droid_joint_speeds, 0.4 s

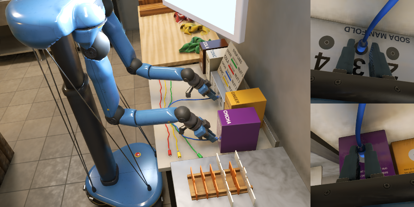R joints 14 -6 104 7 -61 -12, 527 -303 840, 62 -4 -78, 7 100 0, 14. L joints -28 14 81 -20 -59 32, 612 7 843, 65 -1 -76, 1 100 0, 28. Torso joints 705. Base. Camera 282 -1187 1838, -1 77 -64, 99 -9 -12

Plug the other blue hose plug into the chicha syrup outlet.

[0.00, 0.00, 0.00, 0.00, 0.00, 0.00, 1.00, -0.11, -0.02, 0.47, 0.08, -0.44, -0.20, 0.70, 0.000, 0.000, 0.000, 0.000]
